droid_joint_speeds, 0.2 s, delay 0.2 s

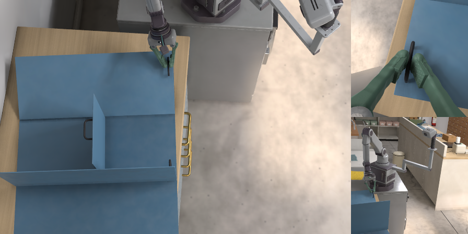R joints -8 44 141 -51 -33 -167, 320 139 107, 20 46 -86, 73 -66 -18, 5. Camera 750 773 1925, -17 -25 -95, -76 65 -3

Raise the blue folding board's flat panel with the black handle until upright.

[-0.61, -0.38, -0.47, 0.52, 0.90, 0.29, 0.98]
